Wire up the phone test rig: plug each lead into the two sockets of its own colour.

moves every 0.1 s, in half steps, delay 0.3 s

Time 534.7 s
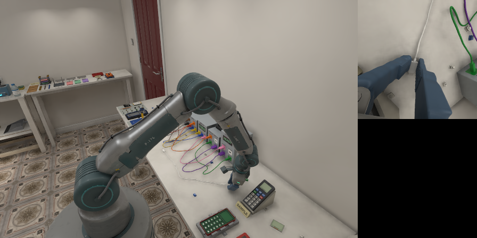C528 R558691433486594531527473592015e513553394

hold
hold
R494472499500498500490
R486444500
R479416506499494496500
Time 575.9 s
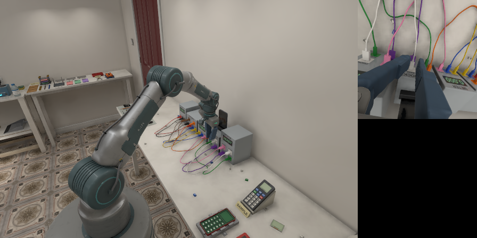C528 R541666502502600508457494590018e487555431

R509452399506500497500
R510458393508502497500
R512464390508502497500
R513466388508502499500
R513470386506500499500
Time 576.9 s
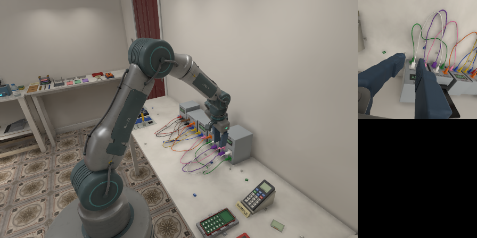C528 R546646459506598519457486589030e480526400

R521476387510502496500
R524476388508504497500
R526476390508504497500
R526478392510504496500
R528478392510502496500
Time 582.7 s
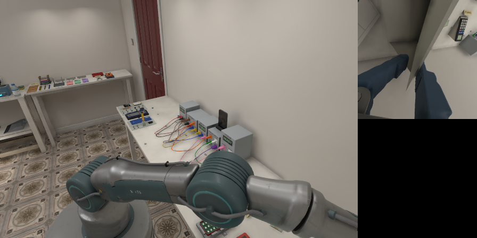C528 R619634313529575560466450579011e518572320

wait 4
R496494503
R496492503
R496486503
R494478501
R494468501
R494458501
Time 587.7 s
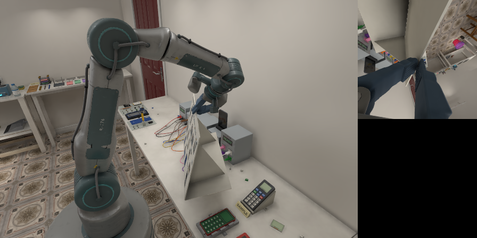C528 R514595449456575550413450499002e462513377

R447506608502476502500
R450510610502480502500
R454512609502482500500
R458516611502486500500
R460516612502486500500
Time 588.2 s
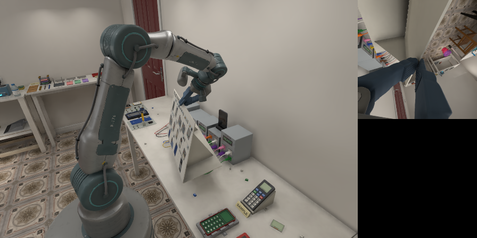C528 R501597475446575538416450480002e466517391

R460516612500486502500
R460518612502486502500
R464522610502488502500
R467528605502490500500
R475534591502492500500
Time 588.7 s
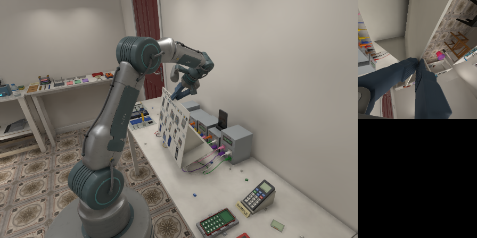C528 R491602503441575530419450469002e471527410

R484540576502494502500
R493536556
R497530541502498500500
R498516523
hold
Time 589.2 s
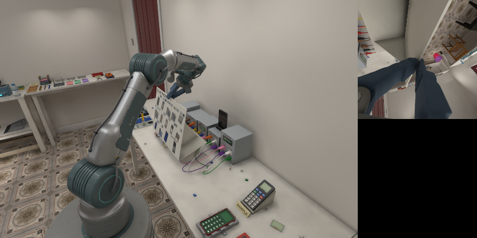C528 R484611527439575525423450461002e474542429

hold
hold
hold
hold
R501496494
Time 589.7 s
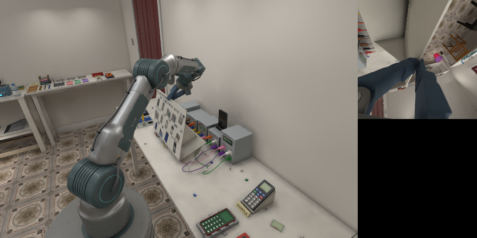C528 R484614531439575526422451461002e475548434

R503496491
hold
hold
hold
R486496488
R474496480
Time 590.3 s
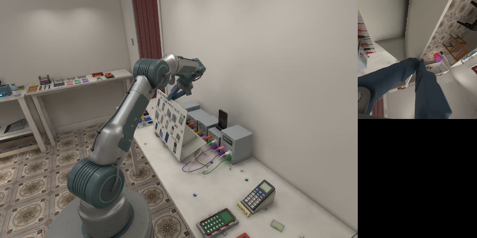C528 R485614531439575526422450461002e475548434

R465496475
R468496477
R468500479498500500500
R470500479
R468502477
R468502477
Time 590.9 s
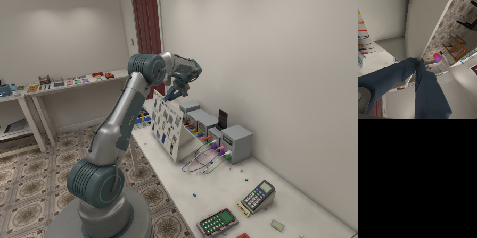C528 R479615527439575526422451461002e472542430

R465506475
R470506479
R481506485
R492506491
R499508496
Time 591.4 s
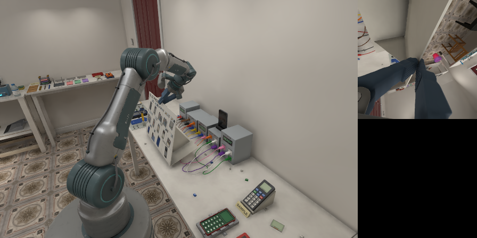C528 R471616523439575526422450461002e467537427

R499508496
R499508496
R499506496
hold
hold
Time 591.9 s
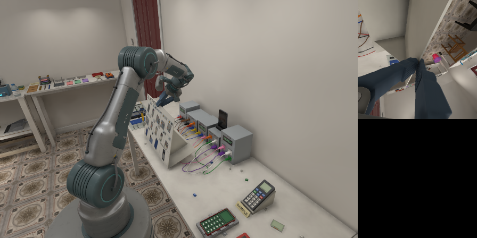C528 R468619521439575525423450461002e466536426

hold
R506500501
R515502504
R524506508
R528508511
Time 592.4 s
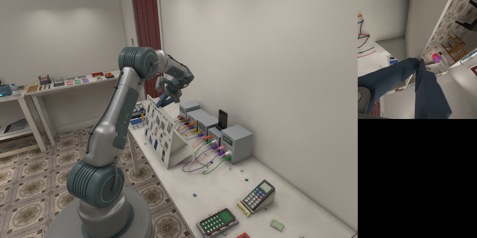C528 R469620521439575526423450461002e466536426

R533512513
R533514515
R531516513
R529516513
R524516510
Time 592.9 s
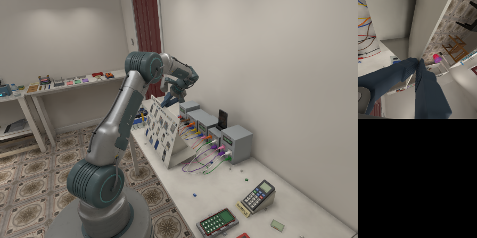C528 R476622525439575525423450461002e470541430

R520516509
R515514506
R511514504
R506510501
R500508500
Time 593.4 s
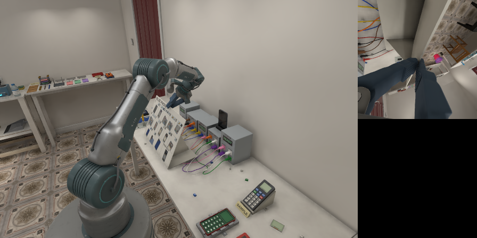C528 R483626528439575525423450461002e475548434

hold
hold
R498502498500500500524
R499498496
R497496494
hold
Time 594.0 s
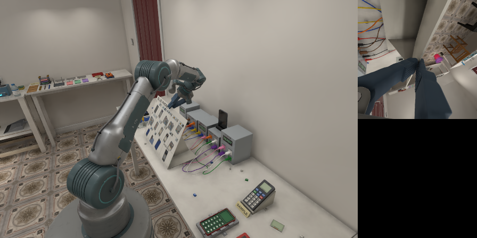C528 R485626529439575525423450461002e476550435

R496486490
R498482488
R509468484
R523454480
R541440477
